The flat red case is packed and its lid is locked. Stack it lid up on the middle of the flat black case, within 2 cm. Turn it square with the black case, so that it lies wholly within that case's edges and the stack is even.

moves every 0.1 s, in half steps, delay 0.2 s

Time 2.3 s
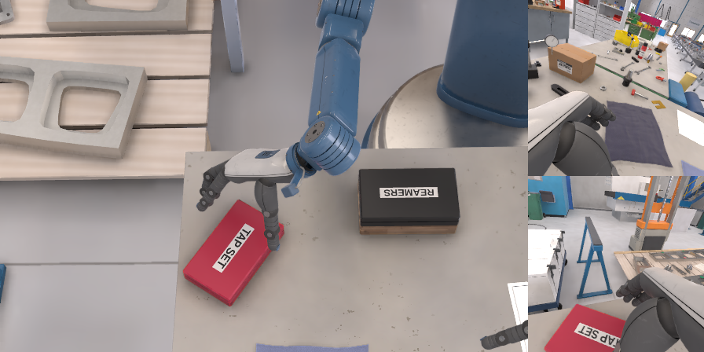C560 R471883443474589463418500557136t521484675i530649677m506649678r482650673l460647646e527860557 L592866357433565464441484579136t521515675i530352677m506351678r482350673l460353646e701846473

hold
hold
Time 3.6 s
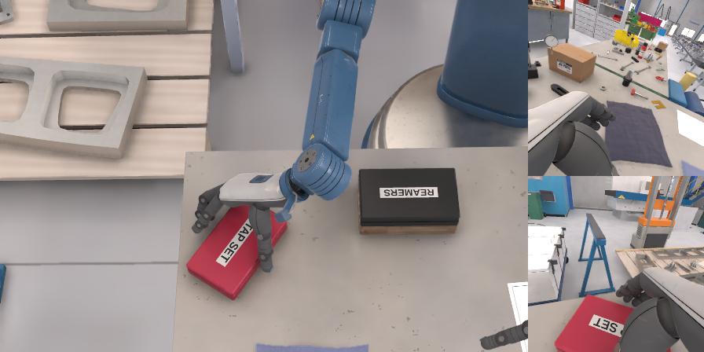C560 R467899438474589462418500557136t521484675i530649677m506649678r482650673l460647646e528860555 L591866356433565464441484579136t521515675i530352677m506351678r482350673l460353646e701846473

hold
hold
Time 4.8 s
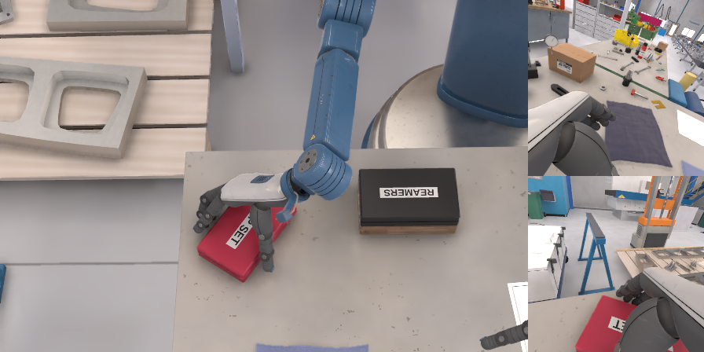C560 R467900440474589462418500557136t521484675i530649677m506649678r482650673l460647646e528860557 L591866356433565464441484579136t521515675i530352677m506351678r482350673l460353646e701846473

R522498536
R515498523
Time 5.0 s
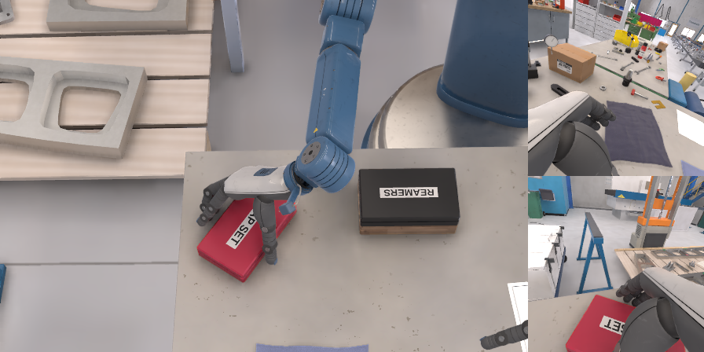C560 R470899444474589463418500557136t521484675i530649677m506649678r482650673l460647646e530862561 L591866356433565464441484579136t521515675i530352677m506351678r482350673l460353646e701846473

R509500516
hold
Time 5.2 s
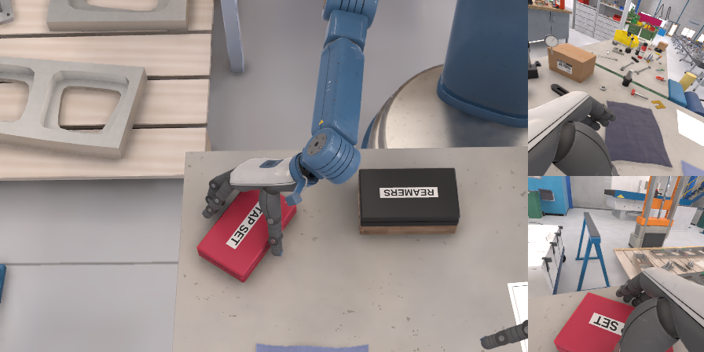C560 R472899448474589462418500557136t521484675i530649677m506649678r482650673l460647646e531863565 L592866357433565464441484579136t521515675i530352677m506351678r482350673l460353646e701846473

hold
hold
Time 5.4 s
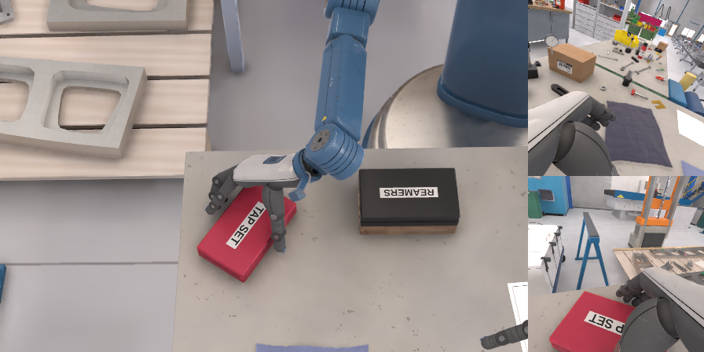C560 R473899450474589462418500557136t521484675i530649677m506649678r482650673l460647646e532863566 L592866357433565464441484579136t521515675i530352677m506351678r482350673l460353646e701846473

Rt500503501i500497501m500496500r500497500l500498501
Rt500506501i500493501m500493500r500493500l500495503
Rt500510501i500490501m500490500r500490500l500493504
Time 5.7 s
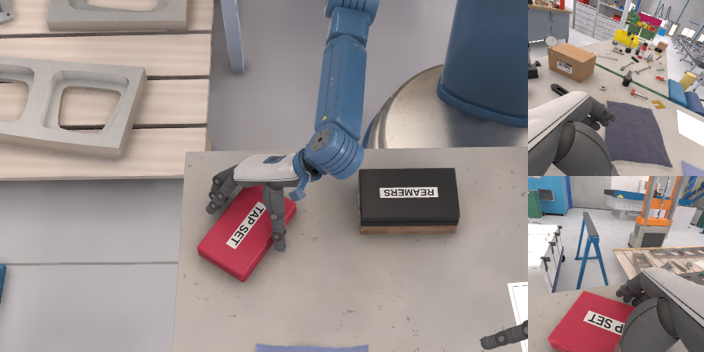C560 R473900450474589463418500557136t521484675i530649677m506649678r482650673l460647646e532863566 L591866356433565464441484579136t521515675i530352677m506351678r482350673l460353646e701846473

Rt500510500i500490500m500490500r500490500l500494503
Rt500510500i500491500m500489500r500490500l501494503
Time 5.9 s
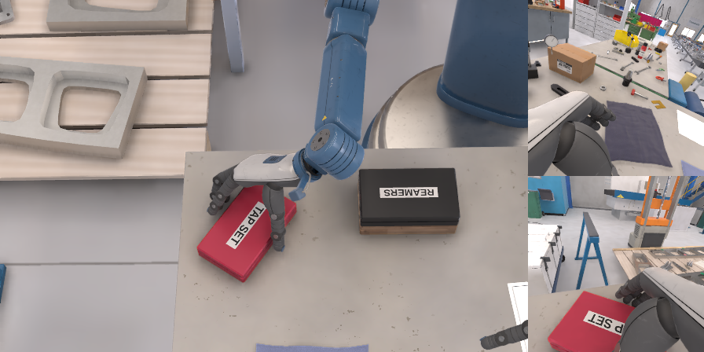C560 R473900450474589463418500557129t522491677i530641678m506642678r482643673l460642648e532863566 L591866357433565464441484579136t521515675i530352677m506351678r482350673l460353646e701846473

Rt500510500i500491500m500489500r500490500l501493503
Rt500501500i500490500m500489500r500489500l500493503
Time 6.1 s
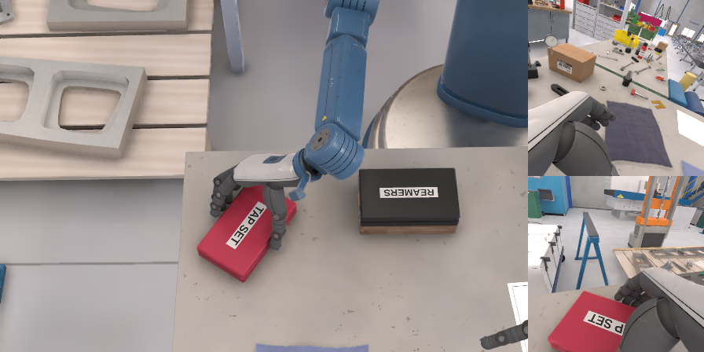C560 R473900450474589463418500557119t522496676i530636678m506637678r482638673l460639650e532863566 L591866357433565464441484579136t521515675i530352677m506351678r482350673l460353646e701846473

Rt500514501i500496500m500499500r500497500l500501500
Rt500530501i500491501m500498500r500497500l500502499
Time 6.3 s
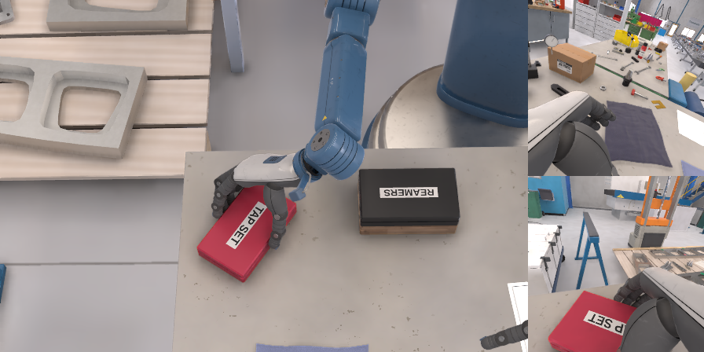C560 R473900450474589463418500557111t522498676i530630678m506630678r482630673l461635652e532863566 L591866356433565464441484579136t521515675i530352677m506351678r482350673l460353646e701846473

Rt501544499i500486501m500496500r500499500l500501500
Rt501541499m500493500r500495500l500497501
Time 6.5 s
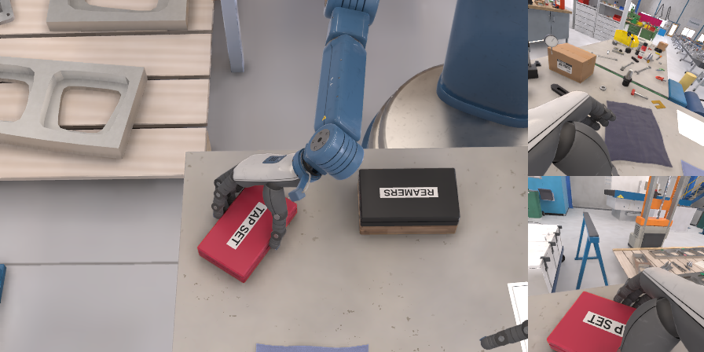C560 R473900450474589463417500556110t522499676i530630678m506631678r482630673l461637651e532863566 L591866357433565464441484579136t521515675i530352677m506351678r482350673l460353646e701846473

Rt500541498i499480501m500490500
R500490504l500501500e492498493
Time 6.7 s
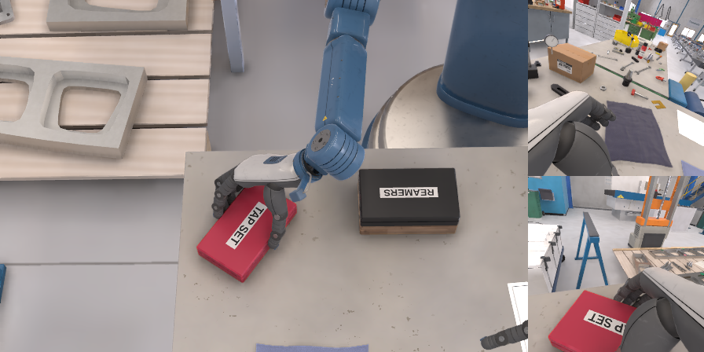C560 R474900450474589463418499557109t523502677i530631678m506632678r482631672l461637651e532863566 L592866356433565464441484579136t521515675i530352677m506351678r482350673l460353646e701846473

R502474503l500494502e491496491
R508452502499494498500m501489499e489496497 L501496502
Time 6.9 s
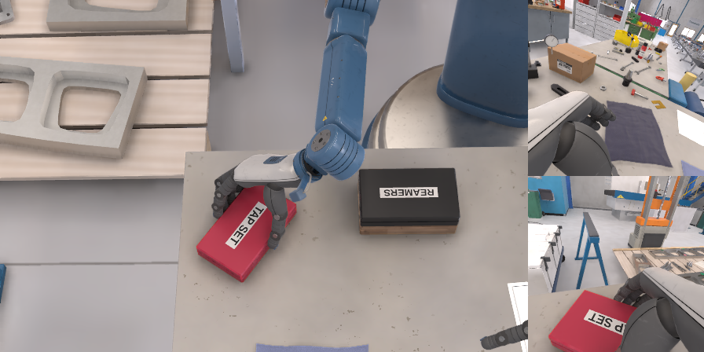C560 R474900450474589463418499557108t523502677i529631678m505631678r482631672l461635652e532863566 L592866356433565464441484579136t521515675i530352677m506351678r482350673l460353646e701846473

R520428503499484498500e484496509
R530426508500476500500e479498523
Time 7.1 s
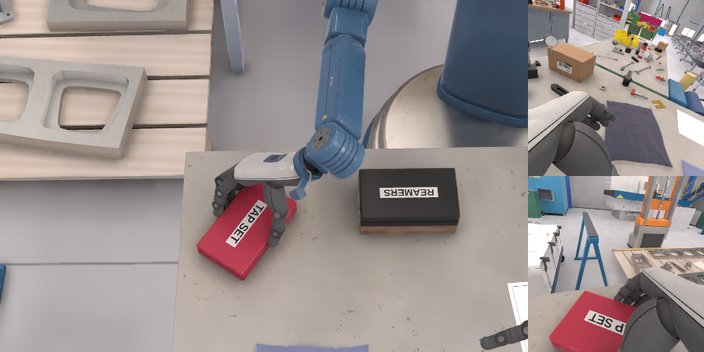C560 R474897450474589463417500556108t522502677i529631678m505631678r482631672l461634652e531863566 L591866356433565464441484579136t521515675i530352677m506351678r482350673l460353646e701846473

R534432511500468500500t500541497i501480500l500498501
R535448510500464500500
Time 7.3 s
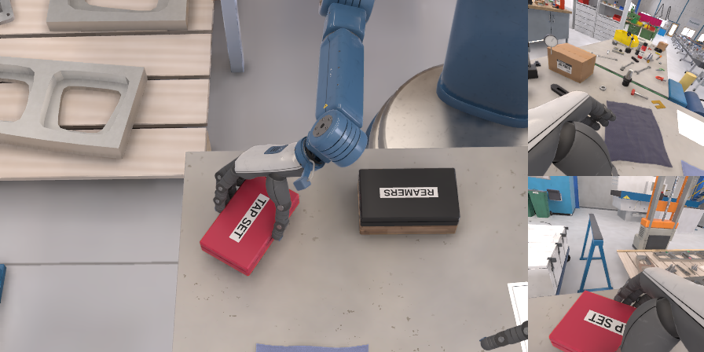C560 R477888450478589461412500548108t522501677i529631678m505631678r482630672l461632653e528863570 L591866356433565464441484579136t521515675i530352677m506351678r482350673l460353646e701846473

R535460510497462499500 L499498503
R537468509497462499500
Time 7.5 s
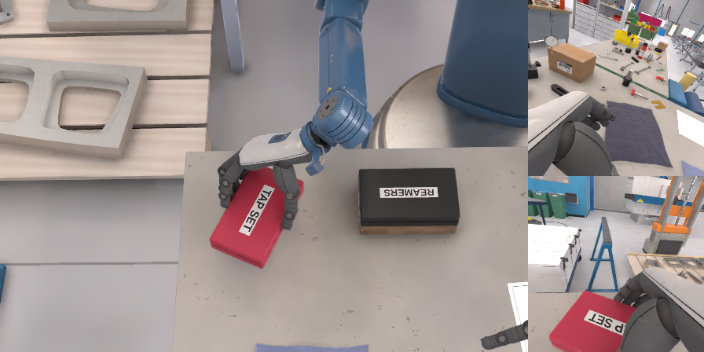C560 R481883451484590459407500536108t522501677i529631678m505631678r482630672l460633652e526863574 L592866356433565464441484579136t521515675i530352677m506351678r482350673l460353646e701846473

R540472510499462498500e465494545
R543472508500462500500e463490541
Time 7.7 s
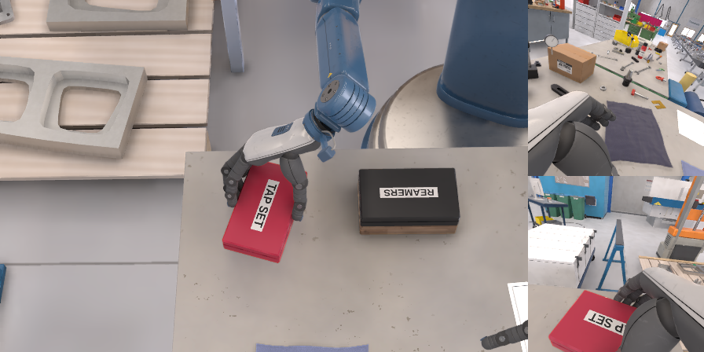C560 R485881451488589457403500526108t522501677i529631678m505631678r482630672l460634652e524863577 L592866356433565464441484579136t521515675i530352677m506351678r482350673l460353646e701846473

R543476511498462501500e466490542
R543478508497464499500t499540498i500480501r501494500e465488540
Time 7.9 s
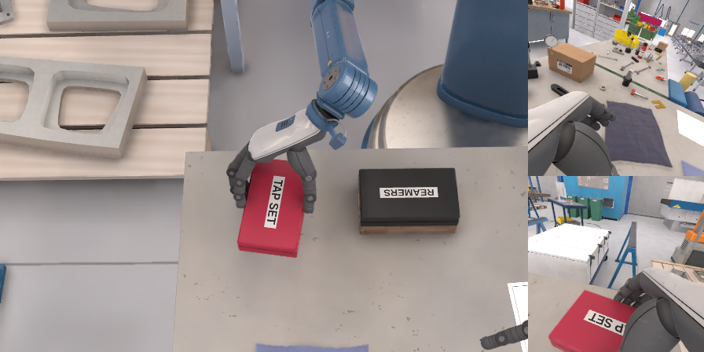C560 R491878452496590456400500508108t522501677i529631678m505631678r482630672l460634652e519862585 L591866356433565464441484579136t521515675i530352677m506351678r482350673l460353646e701846473

R544480510499464498500
R543480508499462498500
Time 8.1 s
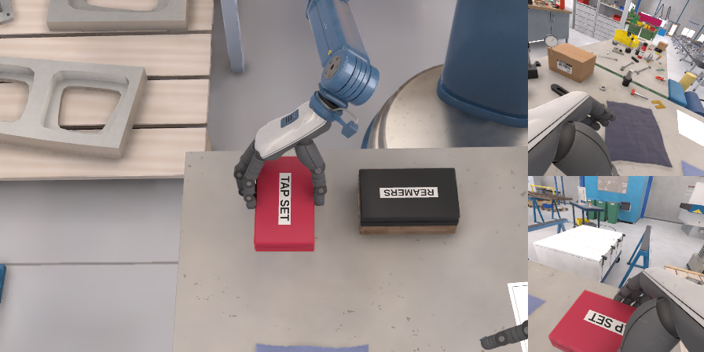C560 R496877453502589455400499494108t522501677i529631678m505631678r482630672l460634652e516860590 L591866356433565464441484579136t521515675i530352677m506351678r482350673l460353646e701846473

R543482508499462498500
R544484510499462498500
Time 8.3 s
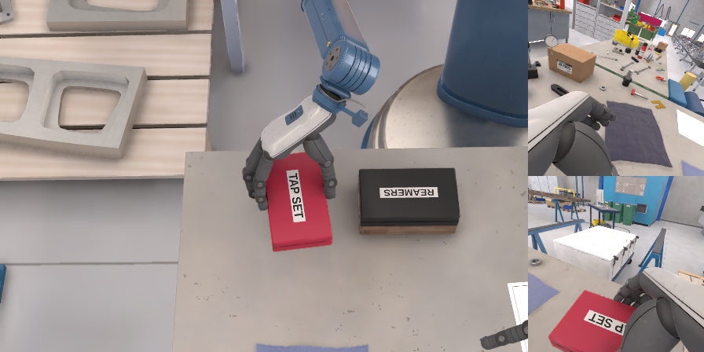C560 R501875453509589456402500480108t522501677i529631678m505631678r482630672l461634652e512859593 L592866356433565464441484579136t521515675i530352677m506351678r482350673l460353646e701846473

R546484509499464498500e457478526
R546486509499464498500e454476521
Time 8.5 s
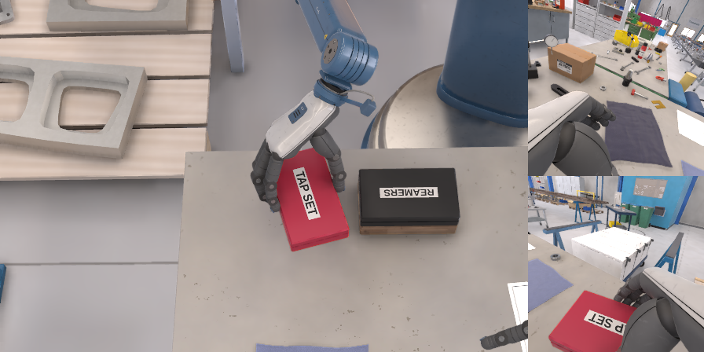C560 R505875454513589457405500470108t522501677i529631678m505631678r482630672l461634652e510858595 L591866356433565464441484579136t521515675i530352677m506351678r482350673l460353646e701846473

R543486508499462498500e455476518
R543486508499462498500e455476514
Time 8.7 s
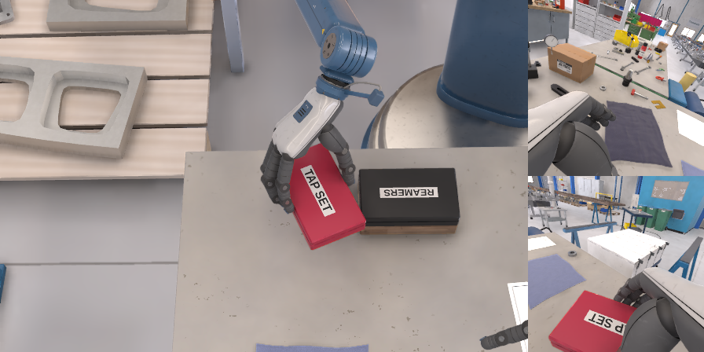C560 R510874454519589460410500457108t522501677i529631678m505631678r482630672l461634652e506856598 L591866356433565464441484579136t521515675i530352677m506351678r482350673l460353646e701846473

R544486505498464497500e455474509
R546488504498464497500e455472505
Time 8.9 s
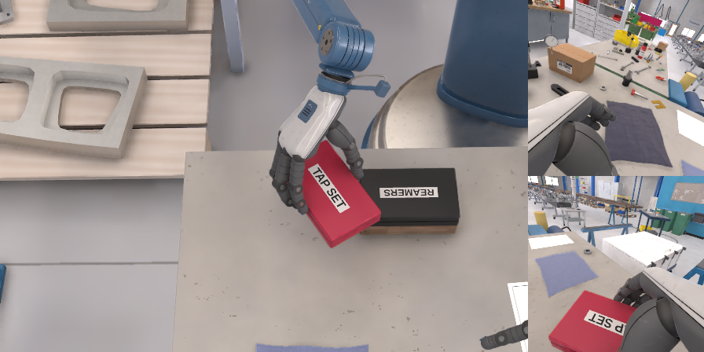C560 R516873455526590464419500442108t522501677i529631678m505631678r482630672l461634652e499852602 L591866357433565464441484579136t521515675i530352677m506351678r482350673l460353646e701846473

R544490505499464498500t499541498l500498501e454472500
R545490507499462498500e457472497
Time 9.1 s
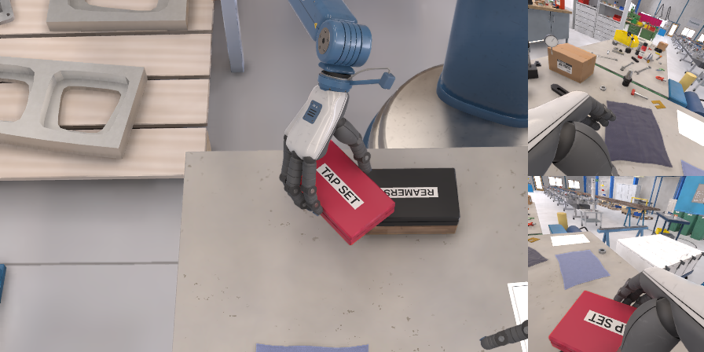C560 R522873456531589467427500431108t522501677i529631678m505631678r482630672l461634652e495849602 L591866356433565464441484579136t521515675i530352677m506351678r482350673l460353646e701846473

R545490507499462498500e457472492
R546490504499464498500l500502499e458472487
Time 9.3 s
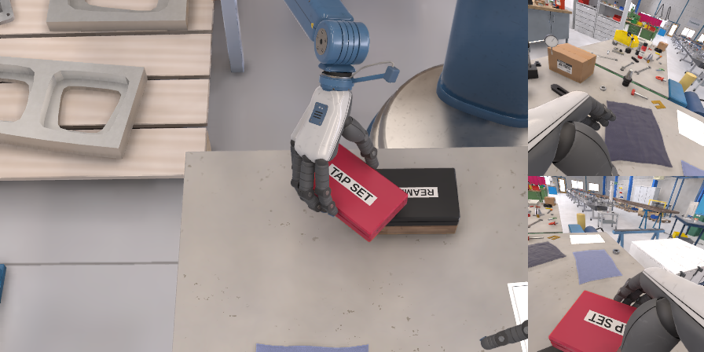C560 R526873456534589471435501424108t521501677i529631678m505631678r482630672l460635652e492848602 L591866356433565464441484579136t521515675i530352677m506351678r482350673l460353646e701846473

R546492504499464498500e461474480
R546492504499464498500e462474478
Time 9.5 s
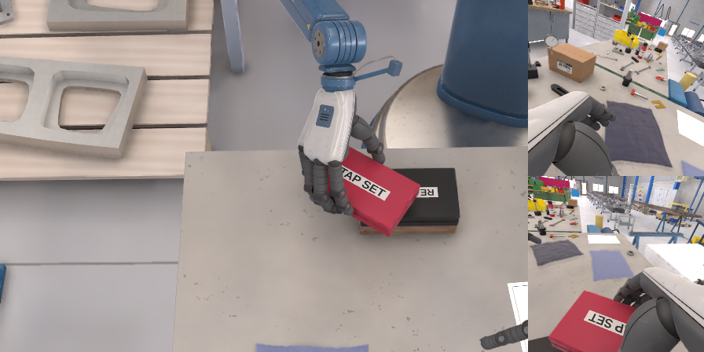C560 R532873457539589478450501414108t521501677i529631678m505631678r482631672l460636652e486843601 L591866356433565464441484579136t521515675i530352677m506351678r482350673l460353646e701846473

R546494504499464498500t501540498l499503499e465476474
R545494502498464497500e469478469
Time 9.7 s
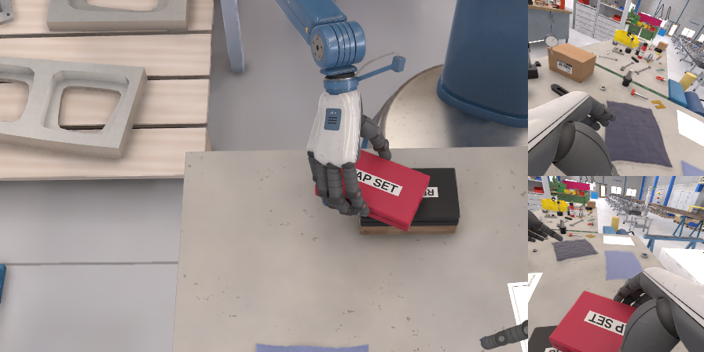C560 R536873458541589482459500409108t519501677i529631678m505631678r482631672l461637651e484842600 L591866356433565464441484579136t521515675i530352677m506351678r482350673l460353646e701846473

R545496502498464497500e474480466
R540496503499468498500e480484465
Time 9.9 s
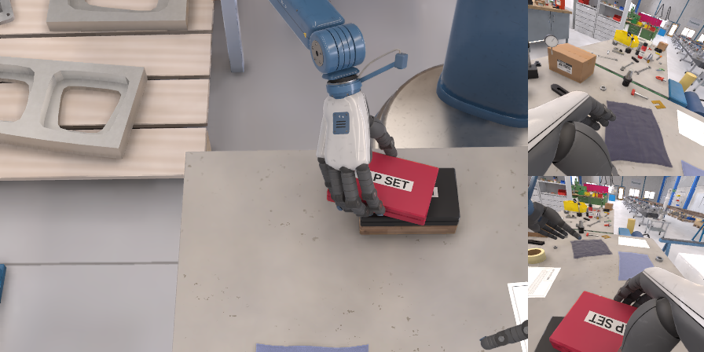C560 R542873458543589488472500404108t519501677i529631678m505631678r482631672l460639650e481839598 L591866356433565464441484579136t521515675i530352677m506351678r482350673l460353646e701846473

R538498502499474498500e486490467
R531500501499482498500t503540498r501493501e493496474
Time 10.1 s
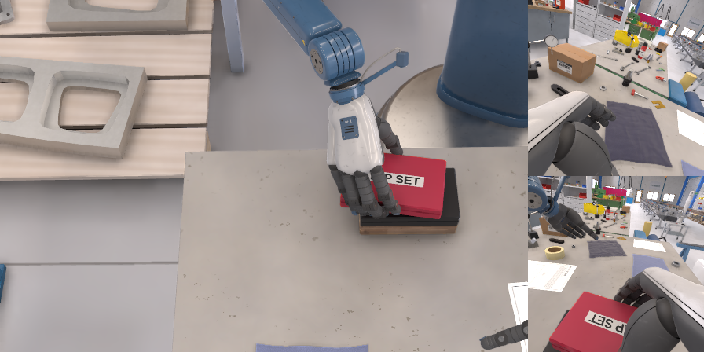C560 R548874459545589495488500401108t519501677i529631678m506631678r482631672l460640650e477837593 L591866356433565464441484579136t521515675i530352677m506351678r482350673l460353646e701846473

R523504503499490498500e501502481
R515502503499496498500e503502489
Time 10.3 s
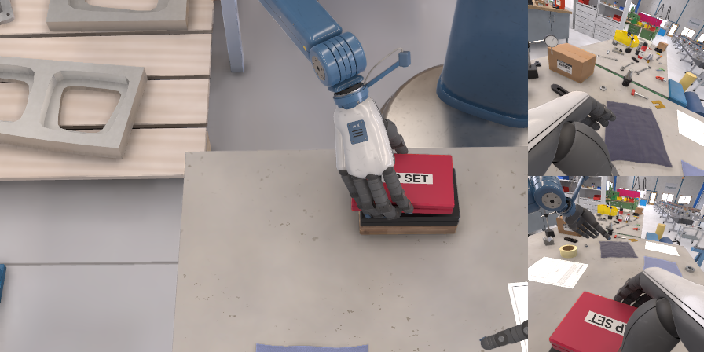C560 R552875459546589498496500400108t519501677i529631678m506631678r482631672l460640650e476836591 L591866356433565464441484579136t521515675i530352677m506351678r482350673l460353646e701846473

Rt504540498r501494500l501500500
R500492500500500500500
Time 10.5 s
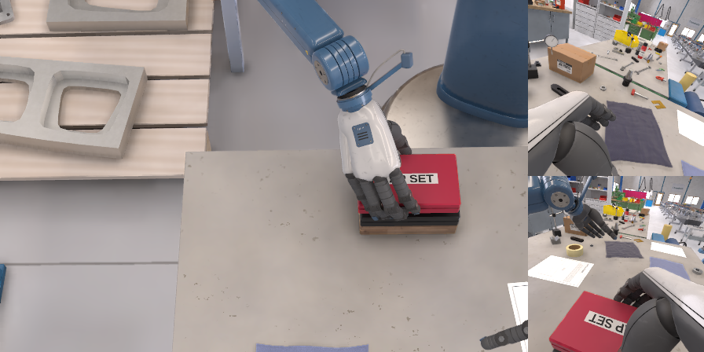C560 R553876460546589499498500400108t519501677i529631678m506631678r482631673l460640650e476836590 L591866356433565464441484579136t521515675i530352677m506351678r482350673l460353646e701846473

hold
Rl500499501
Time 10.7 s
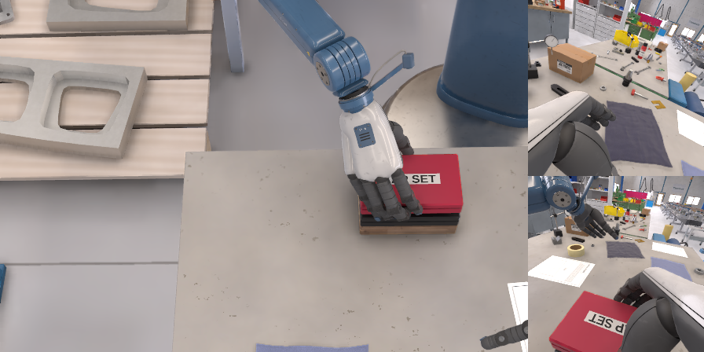C560 R554876459546589499498500400108t520501677i529631678m506631678r482631673l460640650e477837590 L592866356433565464441484579136t521515675i530352677m506351678r482350673l460353646e701846473

hold
hold
R501496502t504540498l500502499
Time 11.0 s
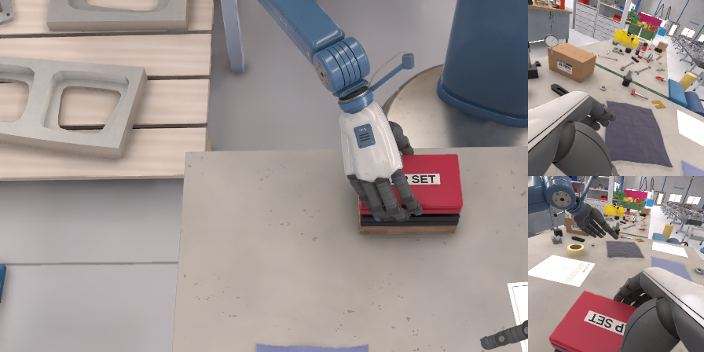C560 R554876459546589499498500400108t520502677i529631678m506631678r482631673l461639650e477837590 L592866356433565464441484579136t521515675i530352677m506351678r482350673l460353646e701846473

R502500503
R502506503l500503499
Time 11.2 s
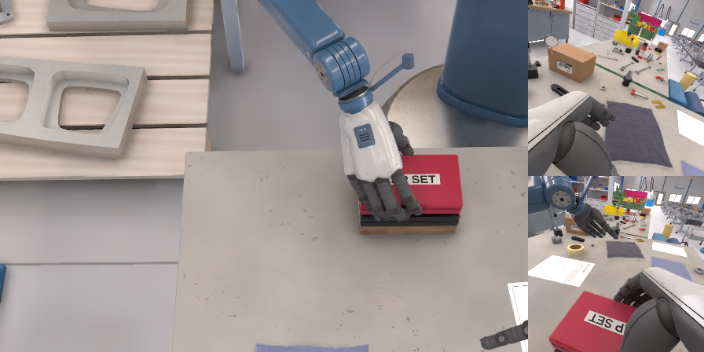C560 R554876459546589499498500400108t520502677i529631678m506631678r482631673l461639650e477837590 L592866356433565464441484579136t521515675i530352677m506351678r482350673l460353646e701846473

R501510502
R501510502
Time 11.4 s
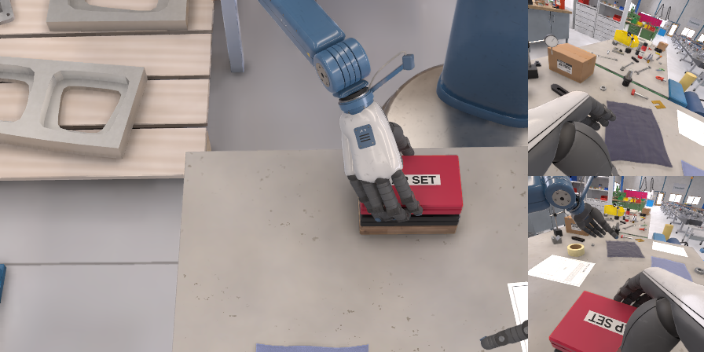C560 R554877460546589499498500400108t521502677i529631678m506631678r482631673l461640649e477837590 L591866356433565464441484579136t521515675i530352677m506351678r482350673l460353646e701846473

R501506502r500494501l500498501
R501500502l499498501
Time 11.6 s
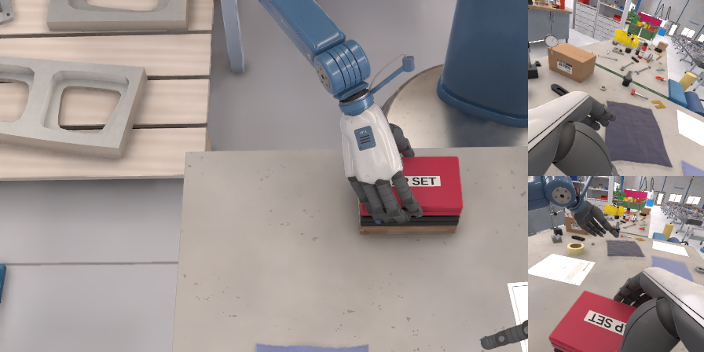C560 R554879459546589500498500400108t521502677i529631678m506631678r482631673l461641649e477837590 L591866356433565464441484579136t521515675i530352677m506351678r482350673l460353646e701846473

R501498502
Rr500495500l500498501
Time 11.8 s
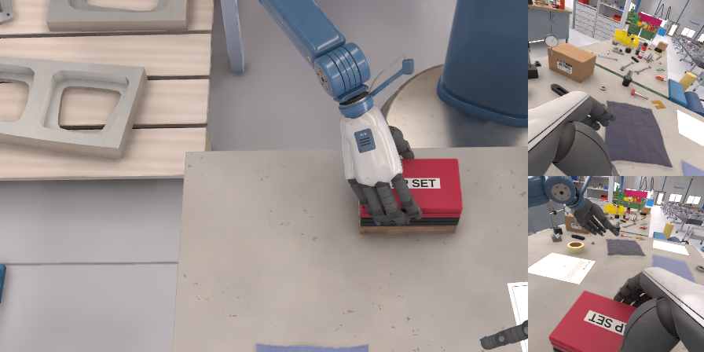C560 R554881459546589499498500400108t521502677i529631678m506631678r482631673l461640650e478838591 L591866356433565464441484579136t521515675i530352677m506351678r482350673l460353646e701846473

hold
hold
